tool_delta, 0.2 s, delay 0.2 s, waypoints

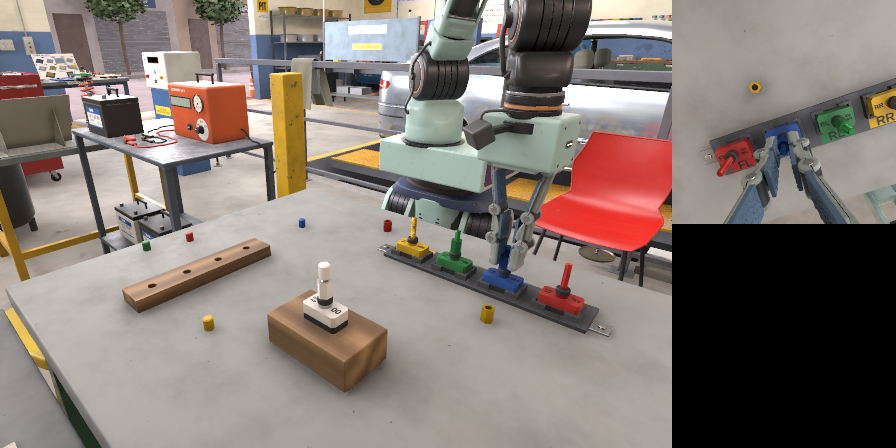R 229 257 503, 1 100 0, -68 0 73, 13. Base. Camera 1201, 0 39 92, 100 1 0

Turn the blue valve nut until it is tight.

R500500502500501600487 B500500500
